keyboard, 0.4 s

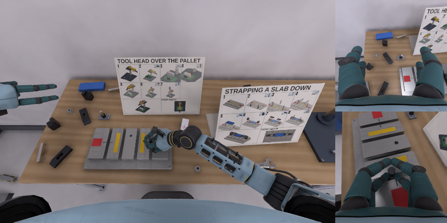R -82 632 246, -74 65 18, 25 1 97, 0, tips 19 -6 131, 19 7 130, -19 13 131, -19 -10 132. L -435 368 316, 7 64 76, 100 0 -9, 112, tips 19 66 131, 19 -66 131, -19 -66 131, -19 66 131. Base. Head 0 57. Camera 1505, 0 84 54, 100 0 0

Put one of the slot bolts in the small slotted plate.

R> f1 w1
